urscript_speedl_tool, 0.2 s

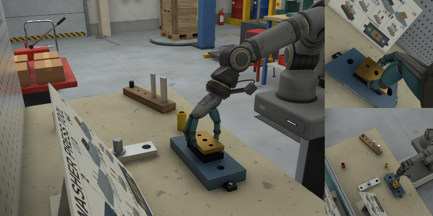R 95 374 689, 7 99 -14, -93 1 -37, 50, tips 12 8 105, 20 71 105, 5 71 105. Base. Camera 442, -1 38 92, 100 3 0

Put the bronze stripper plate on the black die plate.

speedl(in_tool([-0.004, -0.001, 0.019, 0.00, 0.00, 0.00]), a=5)
rq_move(142)
set_thumb([0.000, 0.000, 0.000])
set_index([0.000, 0.000, 0.000])
set_middle([0.000, 0.000, 0.000])
set_base([0.000, 0.000, 0.00])
